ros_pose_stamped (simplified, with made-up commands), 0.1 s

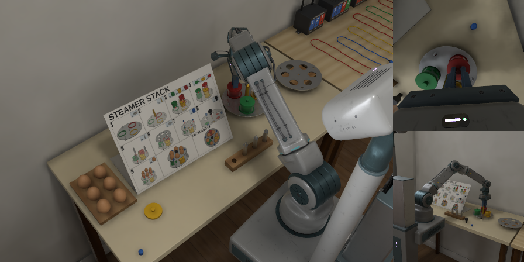R 594 -300 73, 0 -1 -100, 80 -60 1, 11. Base. Camera -162 700 1187, 46 -48 -75, -72 -70 0
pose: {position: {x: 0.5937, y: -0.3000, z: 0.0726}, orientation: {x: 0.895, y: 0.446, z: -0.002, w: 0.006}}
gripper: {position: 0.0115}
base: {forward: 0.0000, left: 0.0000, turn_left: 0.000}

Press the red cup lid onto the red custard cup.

pose: {position: {x: 0.5936, y: -0.2999, z: 0.0659}, orientation: {x: 0.895, y: 0.446, z: -0.002, w: 0.006}}
gripper: {position: 0.0005}
base: {forward: -0.0001, left: 0.0000, turn_left: 0.000}
